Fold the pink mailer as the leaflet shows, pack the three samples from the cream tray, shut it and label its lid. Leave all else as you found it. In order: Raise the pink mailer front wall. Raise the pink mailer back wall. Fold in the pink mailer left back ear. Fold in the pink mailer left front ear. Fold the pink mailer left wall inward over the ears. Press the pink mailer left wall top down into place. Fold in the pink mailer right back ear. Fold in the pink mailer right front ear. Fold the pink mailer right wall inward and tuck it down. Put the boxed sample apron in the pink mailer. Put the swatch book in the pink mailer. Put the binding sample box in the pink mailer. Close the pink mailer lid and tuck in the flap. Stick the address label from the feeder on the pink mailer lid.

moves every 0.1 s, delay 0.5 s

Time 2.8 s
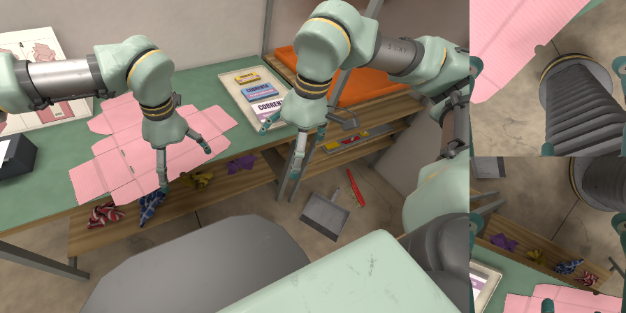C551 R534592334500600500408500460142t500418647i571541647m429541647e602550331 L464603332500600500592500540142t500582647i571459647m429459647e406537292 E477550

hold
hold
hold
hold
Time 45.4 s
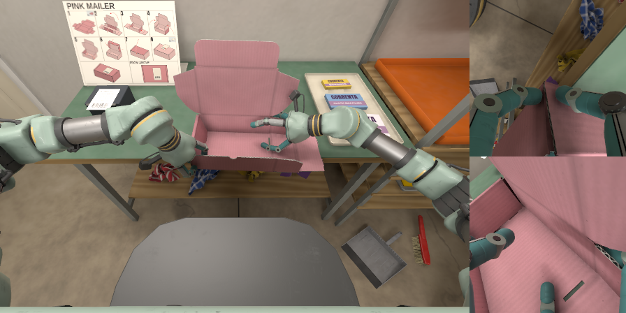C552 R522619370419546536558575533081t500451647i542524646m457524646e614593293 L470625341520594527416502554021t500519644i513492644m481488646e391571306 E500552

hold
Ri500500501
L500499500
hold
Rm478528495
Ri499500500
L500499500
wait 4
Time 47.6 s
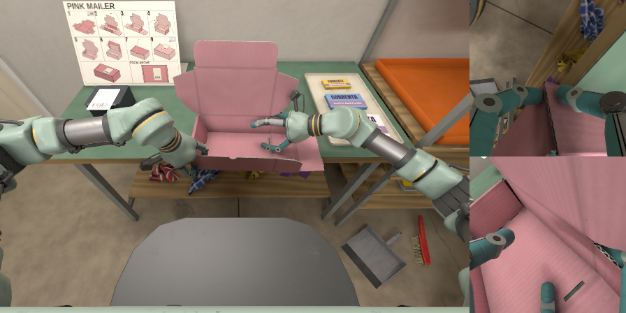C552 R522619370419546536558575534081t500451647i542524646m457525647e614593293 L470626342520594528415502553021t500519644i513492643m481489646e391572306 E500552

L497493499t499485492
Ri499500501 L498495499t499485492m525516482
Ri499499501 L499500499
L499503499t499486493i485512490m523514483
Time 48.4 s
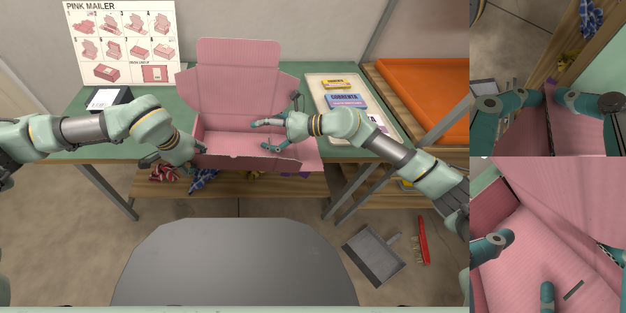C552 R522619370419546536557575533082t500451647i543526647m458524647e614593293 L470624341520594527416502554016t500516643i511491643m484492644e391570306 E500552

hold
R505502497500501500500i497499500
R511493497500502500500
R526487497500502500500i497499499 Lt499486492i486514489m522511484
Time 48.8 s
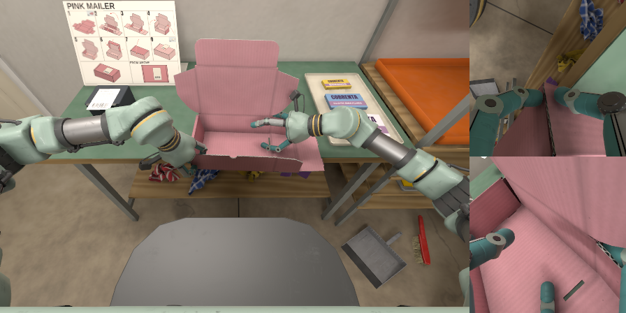C552 R522619370419546536558575533082t500451647i543525647m458524647e614593293 L470625342520594527416502553015t500517644i511492643m485493644e391571306 E500552

R540484494i499499499m488513498
R545483486502500499500t500505500i494496499m506493500
R540480476504499499500t500511498i487492498m520481499 Lt499486492i487514489m521510485
R521475463507498498500t500519496i478487495m532474496 Lt499491495i493511494m514506491
R499474455509496497500t500521495i476486493m531478493 L500499498t499491496i494509495m511505494
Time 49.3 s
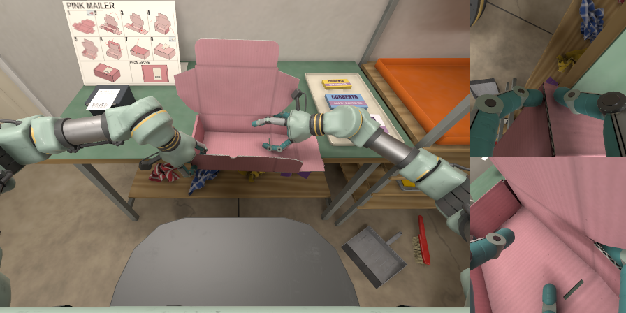C552 R524617369419546537558575532086t500451647i542525647m454531647e615592292 L470625341520594527416503553015t500516643i511492643m485493644e391571305 E500552

R470476466510495496500t500494502i508504502m497500502 Lt499491496
R447479485510495496500t500489503i513508504m490505503 Lt499489495i493509494m510507494
R431480503509496497500i516509504 Lt499486493i490511492m513508492
R426482511509496497500t500497501i505503501 Lt499484491i487512490m515510490
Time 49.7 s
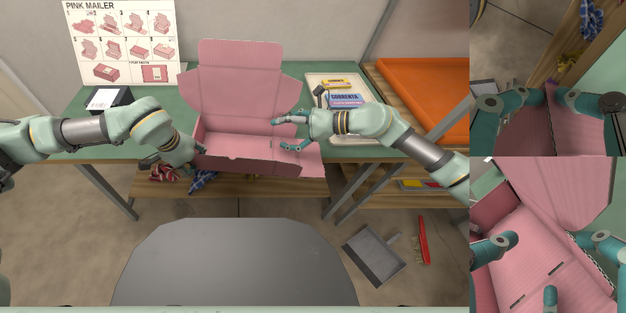C552 R537612364420546538558574534070t500459646i534520645m460526646e623588285 L470625341520594527415502553014t500517643i511493643m488493642e391571305 E500552

R424482513509496497500t500501500m499500500 Lt499489495i494509495m508506495
R425482513509496497500t500503500i498499500m501499500
R425482513509497497500t500505499i494496499m506496499 L500498499m507506496
R426483513509497497500t500503500i498499500m502499500 Lt500488494i493510494m508507495
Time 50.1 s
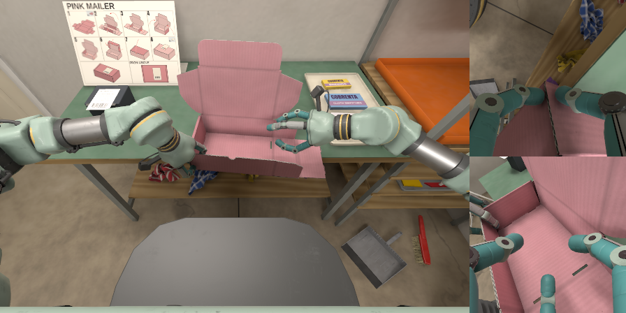C552 R527604355420545539559567544060t500460646i532519646m467519646e627585283 L470625341520594527415502553014t500518644i512494643m489493642e390571306 E500552

R426485513508497496500t500504499i495497499m505497499 Lt500485492i490511492m511509492
R428487514509496496500t500511498i488493497m512493497 Lt500489494i494509495m507507495
R429489514509496497500t500501500i498499500m501499500
R433492514509496497500t500506499i492496498m508496498 Lm506507496
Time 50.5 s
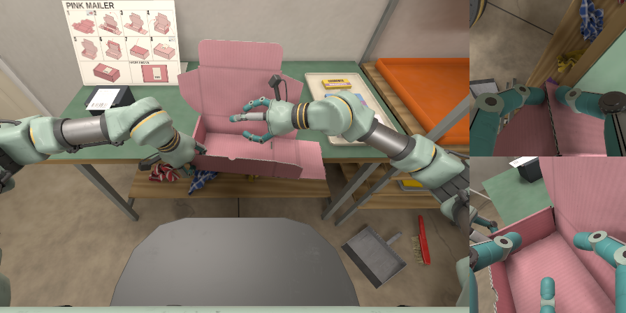C552 R503599360419544539559560553063t500460646i534520646m466520646e611588298 L470625341520594527415502553014t500518644i512494643m489493642e391571305 E500552

R446503510507497498500t500497501i505503502m496503502
R463513507505498498500t500498501m497502502
R481516503
hold
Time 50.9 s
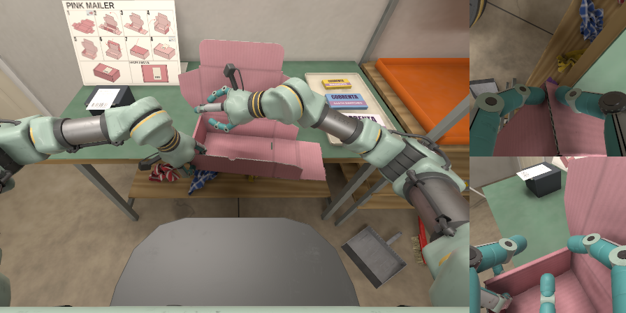C553 R479595364420544540559552561045t500468645i526515645m474515644e591588312 L470625341520594527415502553014t500518644i512495643m489493642e391571305 E500552

R499502499
Lt500488494i494509495m505507496
hold
hold
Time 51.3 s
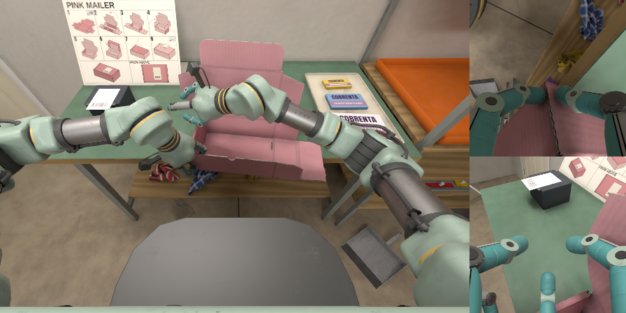C553 R462596368419543541558546567049t500467646i528516646m472516646e574587318 L470625341520594527415503553014t500518644i512495643m489493642e391571305 E500552

hold
hold
Lm504507497
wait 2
R504505499501505500500
R506511499501508500500 Lt501487493i493507495m504507497
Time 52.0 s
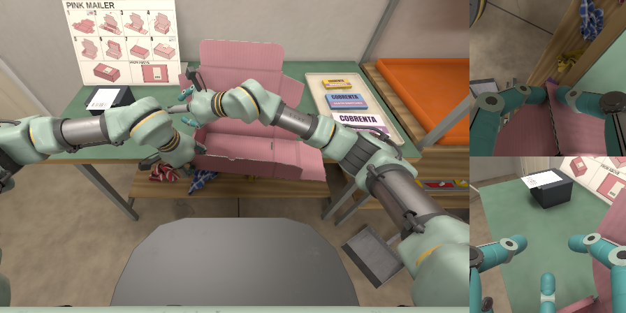C553 R460598368419543541558546567051t500466646i529517646m471517647e571588318 L470625341520594527415503553014t500518644i512496643m488493642e391571305 E500552

R506514498500508500500
R505513499
R503511499 Lt501487493m503508497
R503514499500501500500m497502500 Lt501484493i491508495m505509497
R502516499
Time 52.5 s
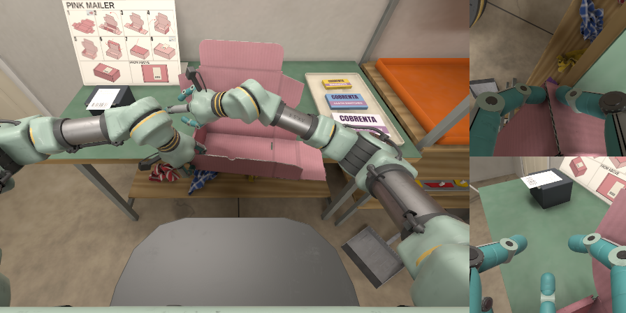C553 R460598368420543542559545567051t500466646i529517646m471517647e571589318 L470625341520594527415503553014t500518644i512496642m488493643e391571305 E500552

R502518500m491506501
Rm488509503 Lt501484491m506510495
Rm483512504 Lt501481490i488509492m509511493
Rm480515504 Lt501479488i486510490m511513491
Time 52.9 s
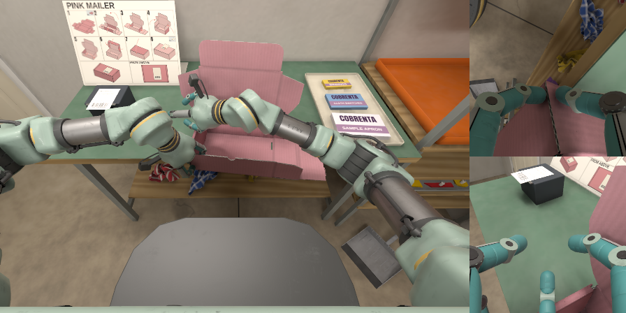C552 R462602369423543547563545563048t500466646i529517646m475514646e571593316 L470626341520594527415503553014t500518644i512496642m488493643e391571305 E500552

R500514501m477517504 Lt501477486i483511487m514514489
Rm474518504 Lt501477486
Rm472520504 Lt501477487
R500512501m470521503 Lt501476485i482512486m515515488
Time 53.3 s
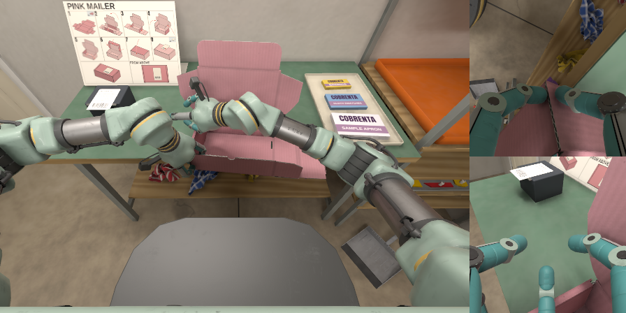C552 R462603369423543548564545563042t500466646i529517646m483508643e571594316 L470626341520594527415502553013t500518645i512497643m488494644e391571306 E500552

R499507500m469522502 Lt501478487i484510489m512514491
R499502500m469522501 Lt501482490i490507493m506511495
R499497500m469521501 Lt501482490
R500497500m472519500 Lt501483490i489508493m506512494
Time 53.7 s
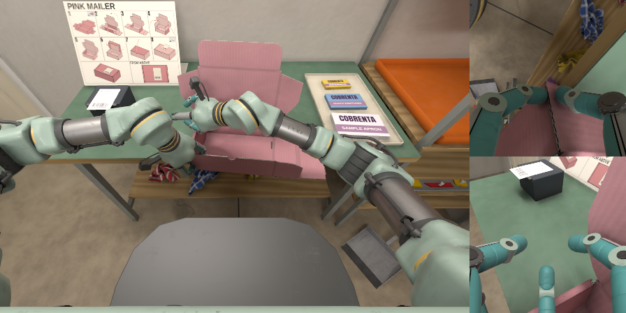C552 R463603369424544547564544562042t500466646i529517646m482509644e571593317 L470626342520594527415502553012t500517644i511497643m488494644e391571306 E500552

R501499499 Lt501480489i486510491m510514492
Rm481511498 Lt501479487i483511488m513516489
Rm486508498 Lt501477485i481512485m516518487
Rm489505498 Lt501477485
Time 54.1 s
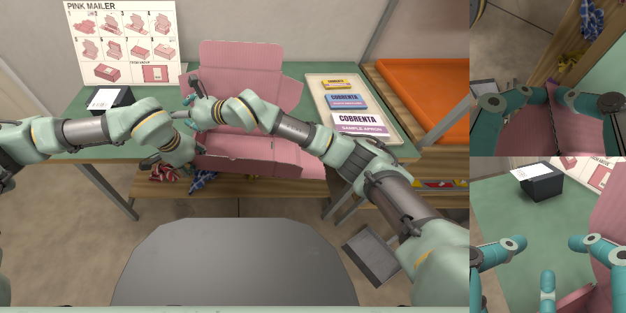C552 R462602369424544547564544562049t500466646i529517646m474516646e571592317 L470626341520594527416503553012t500517644i511496643m488493644e391571306 E500552

Rm491504499 Lt501477485i481512485
Rm492502499 Lt501477485
Rm494501500 Lt501478485m515518487
R503506497m496500500 Lt501478486
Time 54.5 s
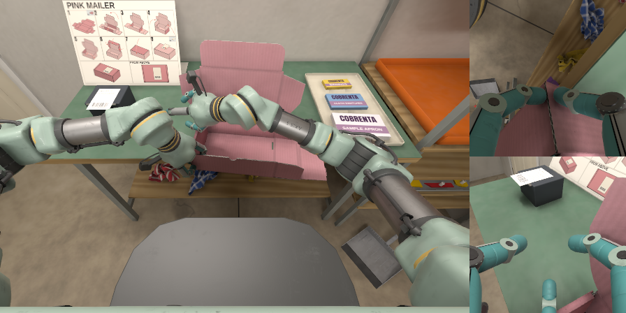C552 R461600369423543548564545563060t500466646i529517646m461525648e570592317 L470626341520594527416503554012t500516644i511496643m487492644e391571305 E500552

R503509497m497500500 Lt501478486
R503512497m497499500 Lt502478486i481512485
R503515498m497500500 Lt502478486
R503518498m495501500 Lt502478486
R502520499 Lt502478486
R502522499 Lt502478486
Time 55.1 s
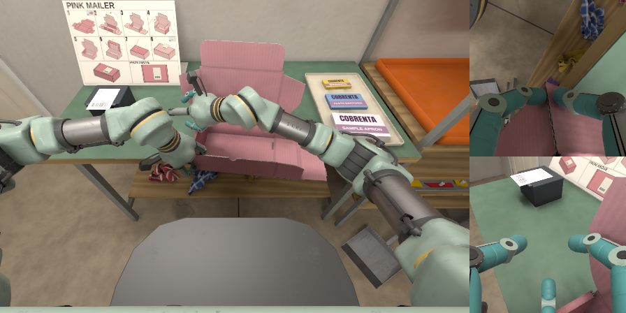C552 R462600369423542548564545563057t500466646i529517646m464522647e571592317 L470626341520594527416503554011t500515643i511496643m488493644e391571305 E500552

R502524499m485507502 Lt502477485
R502524500m482510503 Lt502477485
R501522500m477514504 Lt502477485
Rm473517504 Lt502477485i481512485m514517488
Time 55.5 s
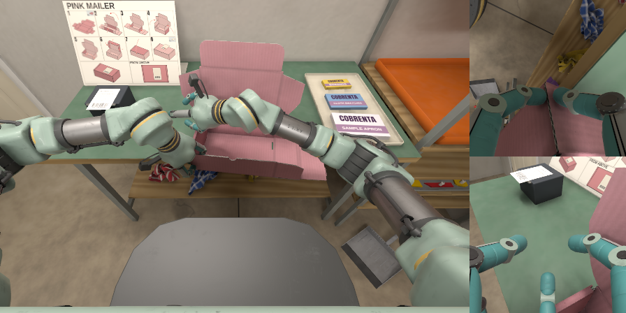C552 R462602369423543548564544563050t500466646i529517646m473515646e571593317 L470626341520594527416502553011t500515643i510496643m488493644e391571306 E500552

Rm469520504 Lt502477485
Rm466522504 Lt502477485
Rm463524504 Lt502477485
Rm461525503 Lt502481489i484510488m511516490
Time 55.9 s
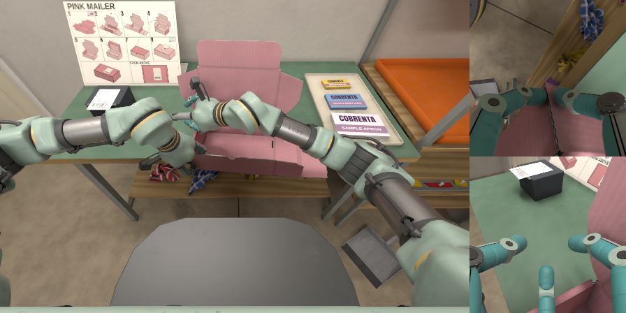C552 R463604369423543548564544563041t500466646i529517646m483508643e572594317 L470626342520594527415502553011t500515644i510496643m487493644e391572306 E500552

R500523500m460526501 Lt502485492i488508492m506514494
R500526500m459526500 Lt501489494i492506495m503512496
Rm458527499 Lt501491495i495504496m501509497
Lt501492496i497503498m501507498
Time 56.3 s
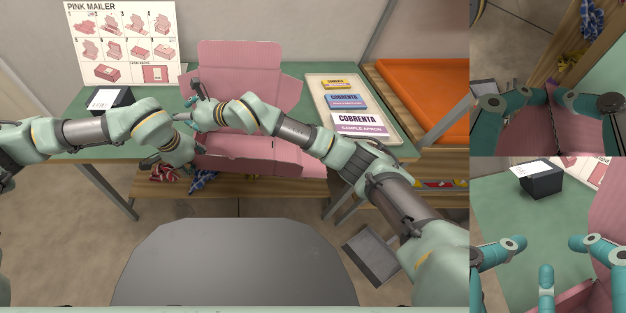C552 R463604369424544547564544563041t500466646i529517646m484507643e572593317 L470626342520594527416503553011t500515643i510496643m487493644e391572306 E500552

Lt501493497i499502499m501506498
Lt501493497i500501499m501505498
Rm458526498 Lt501496498i503499501m499502499
Li503498501
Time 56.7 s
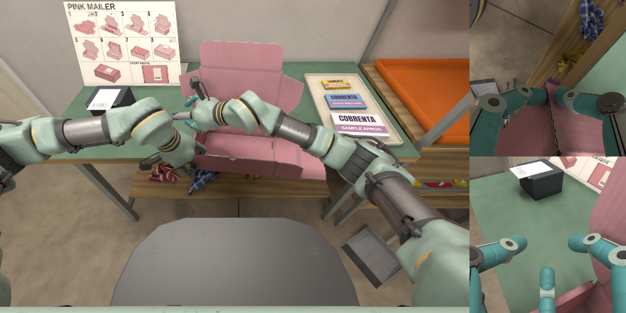C552 R463603369424544548564544563044t500466646i529517646m480511645e571593317 L470626342520594527416502554012t500516644i510496643m487493645e391572307 E500552

Rm457526498 Lt500497499m499502500
Lt501496499i498499500m501504499
L500499501
hold
Lm502504499
Rm457526498 L500499501
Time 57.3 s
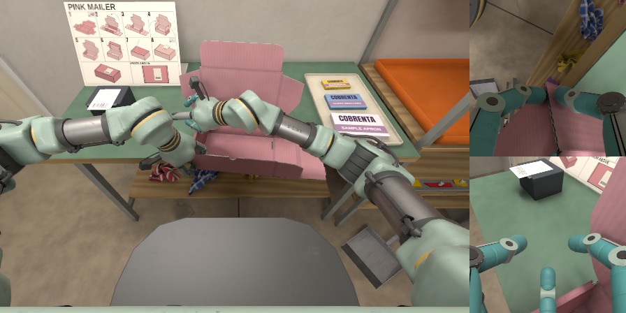C552 R463603370424544548565543563045t500466646i529517646m479512646e571593318 L470625342520594527415502553016t500517644i513495644m485492645e391571307 E500552

Li499500500m503504499
Lt501495499
Rm457526498
R501522500 Lt501495498i498502499m504504498
R501510500m457526498 Lt501494497i497502499
R501499500
R502488500 Lm504505498
R504481498499499501500m466519495 Lt501494498i496503498m505507497
R506477496498497495500m474513495 Lt501494498i495503498m506508497
R506480494494494485500t500501500i499500500m496500498
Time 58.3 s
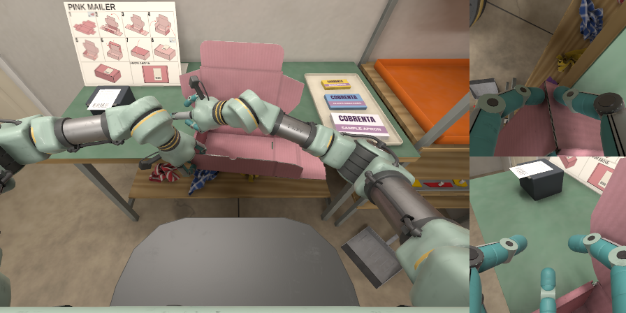C552 R463603370424544548565543563046t500466646i529517646m478513646e571593318 L470625342520594527415502553014t500516646i511494644m485492646e391571307 E500552

R507488494491490472500m508494500 Lt501494497m504508497
R507497494487486463500t500502500i499499500m512492501 Lt501493497
R508503494485484458500m511493500
R508506494484484457500i499499500m511494500
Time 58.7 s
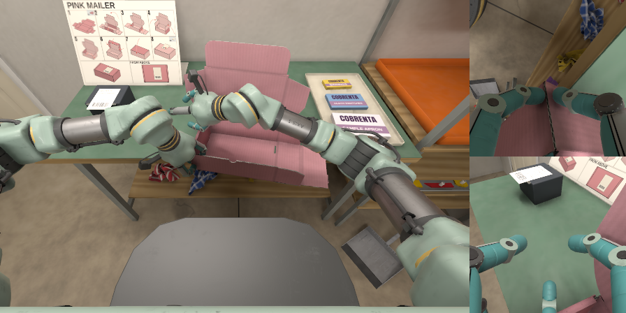C552 R463599369424545547565544562066t500466646i529517646m454530648e572590318 L470625341520594527416503554014t500515645i512495644m486491646e391571305 E500552

R508509493484484457500m511494500
R507511493485485458500t500501500i499499500m511494500
R507512493486485460500m510494500
R506510494488487467500m510494500 Li495500498m504508496
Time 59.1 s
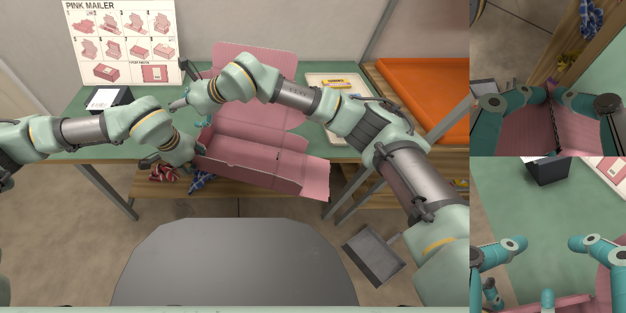C552 R465596367434567535568533565066t500467646i529517646m450529646e569570325 L470625341520594527416502553013t500515646i511496644m487491646e391571305 E500552

R504505496493492479500t500502500i497499500m501499500
Rt500506499i493496498m504498499
Rt500500501i500500501m504498500
R503499499500500499500t500501499i498499499m505497499
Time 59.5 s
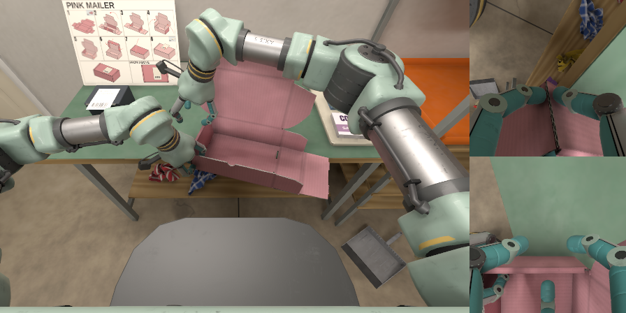C553 R468601365471595512566511574056t500468646i528516646m462522646e549547327 L470625341520594527416502553013t500515646i511495644m487492646e391571305 E500552

Rt500497501i503502501m503498501
Rt500498500
hold
R505504499500505500500
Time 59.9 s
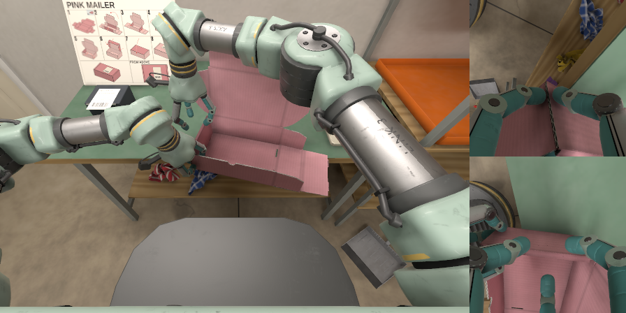C552 R470604363499600500559501580047t500471646i525514646m469518646e529541323 L470625341520594527416503553013t500515645i511495644m486492646e392571305 E500552

R510510499500511500500
R511519499500511500500
R508526499
R504531498500503500500 Lt501494497i497501499
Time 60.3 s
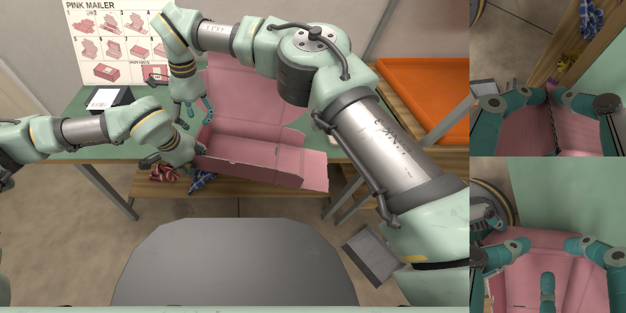C553 R470604364500600500559500580044t500470646i525515646m473516646e528541323 L470625341520594527416502553013t500515645i511495644m486492646e391571305 E500552

R502534498
R501533499
R501532499
R501527499
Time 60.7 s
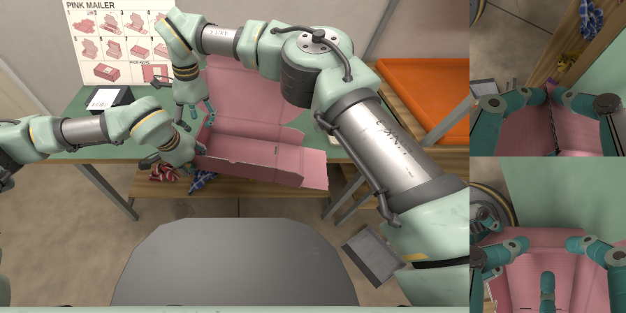C552 R473607364500600500566500575045t500469646i526515646m473515647e531543324 L470625341520594527415502553013t500515645i510494644m486492646e391571305 E500552

R501522498
R501514498
hold
hold
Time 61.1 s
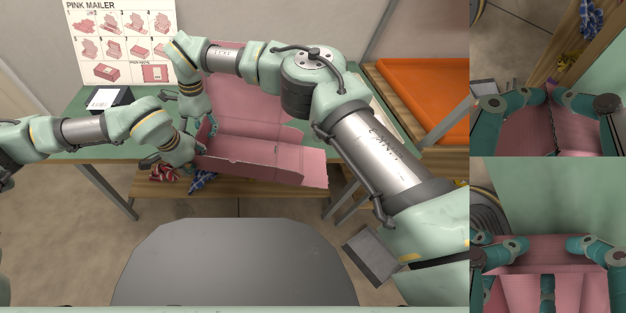C553 R473618364500600499568500573045t500469646i526515647m473515647e531550324 L470625341520594527416502553013t500515645i511494644m486492646e391571305 E500552

Rt500502500i498499500m503499500
Rt500505500i496498500m505497500
hold
Rt500505500i496498500m505497500
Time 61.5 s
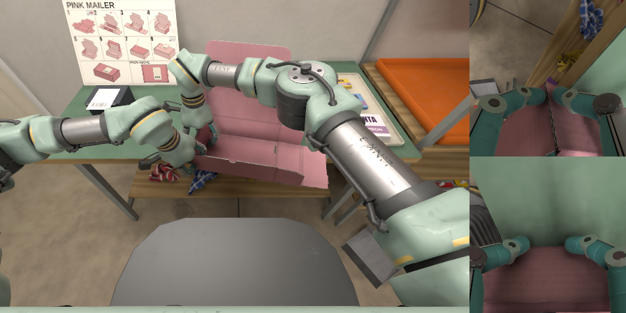C553 R473626364500600499568500573045t500469646i526515647m473515647e530555324 L470625341520594527415502553013t500515645i511494644m486492646e391571305 E500552

Rt500505500i496497500m505497500
Rt500505500i496497500m505497500
Rt500505500i496497500m505497500
Rt500505500i496498500m505497500
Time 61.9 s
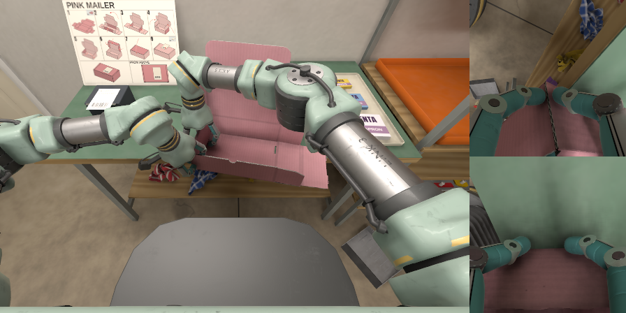C553 R473627364500600499568500573041t500471646i525514647m475514647e530555324 L470625341520594527415502553013t500515645i511494644m486492646e391571305 E500552

Rt500505500i496498500m501499499
Rt500505500i495498500m500500499
Rt500499500i495497500
Ri494497500
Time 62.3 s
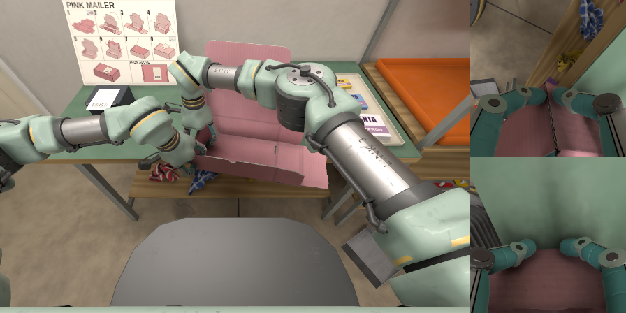C553 R473627364500600499568500573029t500477646i520512647m481511647e530555324 L470625341520594527415502553013t500515645i511494644m486492646e391571305 E500552

Ri494497500
Ri493497499
Rt500509496i488494493m511494495
Rt500519491i477488484m522487487
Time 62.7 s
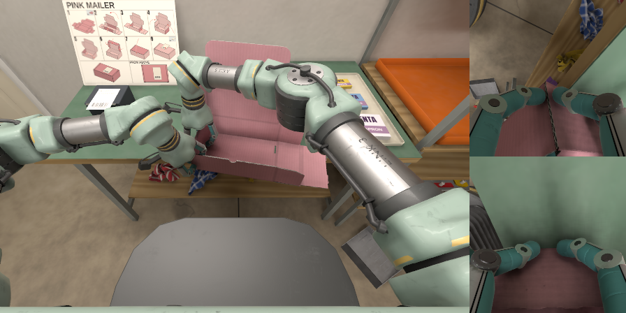C553 R473627364500600499568500573023t500482647i517510647m482510647e530555324 L470625341520594527415502553013t500515645i511494644m486492646e391571305 E500552

Rt500525486i469484474m531482478 Li498502499m506507497
Rt500516491i478491484m525486483
Rt500509495i486496492m519489488 Lt500498499i500501500m501501500
Rt500509496i486497493 Li500502500
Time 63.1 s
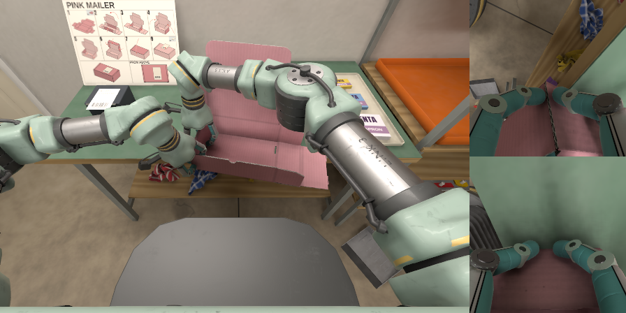C553 R473627364500600500568500573022t500480647i514507648m481511647e530555324 L470625341520594527415502553013t500515645i511494644m486492646e391571305 E500552

hold
Lt500497499i498503499m503501499
hold
hold
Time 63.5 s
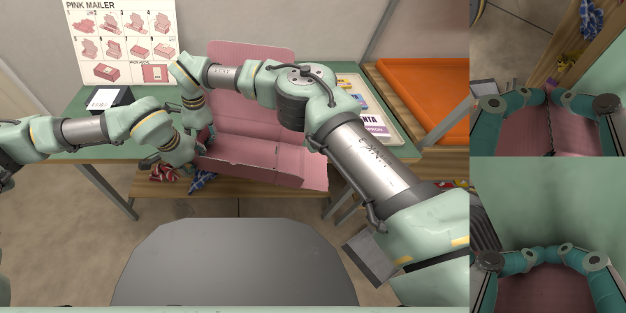C553 R473627364500600499568500573004t500490643i506500642m487507644e530555324 L470625341520594527415503553010t500513644i510494644m487494645e391571305 E500552

R501498498500497500500t500508495i487498493m517489489 L503499499500497500500t501495498i496503498m505502498
R500498498500494500500t500506496i489500495m514490491 L505498498500493500500t501494497i494505497m507504497
R500498497500491500500t500505497i491501496m512491492 L507498498500491500500t501494497i493506496m507504496
R499499497500490501500t500504498i493502497m511492493e498506499 L508498497500490500500t501493497m507504497
